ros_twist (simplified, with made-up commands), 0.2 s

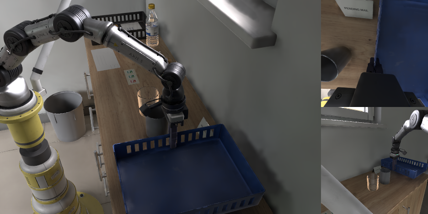R 573 107 71, 2 -2 -100, 70 -71 3, 3. Camera 847 -450 715, -38 68 -63, 87 49 0

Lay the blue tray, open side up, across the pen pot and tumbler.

twist: {linear: {x: -0.022, y: 0.023, z: 0.193}, angular: {x: -0.01, y: -0.01, z: 0.04}}
gripper: {position: 0.000}
